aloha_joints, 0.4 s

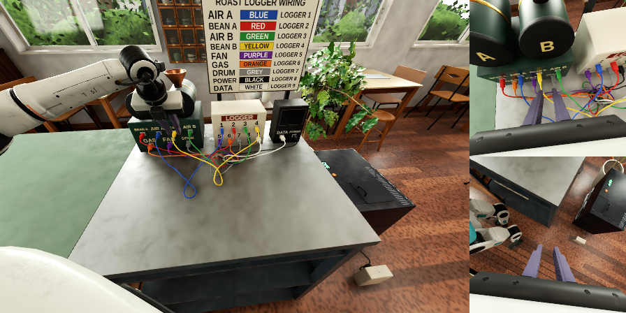R joints 126 96 -98 121 -72 102 -20, 328 -393 1022, 17 20 -97, 76 -65 0, 29. L joints 94 69 -82 100 -109 88 59, 538 440 989, 38 21 -90, 48 -87 0, 23. Torso joints 323. Base. Head 23 40. Camera 148 33 1302, 70 30 -64, 39 -92 0
[1.638, 1.204, -1.422, 1.750, -1.898, 1.541, 1.027, 0.18, 2.203, 1.684, -1.707, 2.117, -1.263, 1.781, -0.347, 0.23, 0.323, 0.000, 0.000, 0.000, 0.402, 0.700]

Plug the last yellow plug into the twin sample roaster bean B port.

[1.642, 1.190, -1.421, 1.733, -1.886, 1.558, 1.021, 0.18, 2.204, 1.684, -1.707, 2.117, -1.263, 1.781, -0.347, 0.23, 0.324, 0.000, 0.000, 0.000, 0.399, 0.700]
